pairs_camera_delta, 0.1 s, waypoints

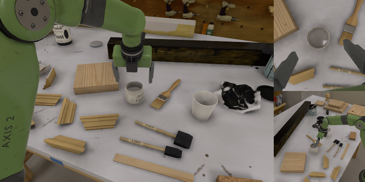R -10 -44 645, 2 52 85, 100 3 -4, 104. Camera 504, 0 -77 -64

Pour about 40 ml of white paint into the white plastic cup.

position x=-1 y=+12 z=+26 rotation rx=+0.8 ry=-0.7 rz=-0.8
